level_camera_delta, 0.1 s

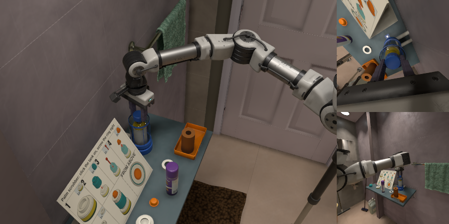R -106 855 813, -2 100 0, -79 -1 62, 39. Camera 1037, 0 72 70, 100 0 0

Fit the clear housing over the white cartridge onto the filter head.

R502501499499545496512
